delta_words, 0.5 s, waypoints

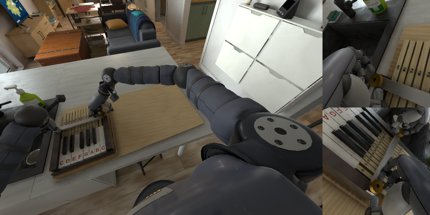R -297 512 353, 1 100 1, -88 1 -47, 17, tips 17 24 106, 17 70 107, 7 43 74, -10 40 66, -22 39 59. L -497 509 264, 0 100 1, 93 0 -37, 18, tips 17 -24 106, 17 -71 107, 7 -43 74, -10 -40 66, -21 -39 60. Base. Camera 1497, 0 79 62, 100 0 0

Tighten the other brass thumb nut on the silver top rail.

R left 2 near 2 tipnear 1 ccw 37 close 8t501504500i501494500m500500499r500500500l500500500 L right 3 down 1 tipnear 1 ccw 38 tipright 1 close 3t500497500i500502501m500500500r500500500l500500500 B500500500
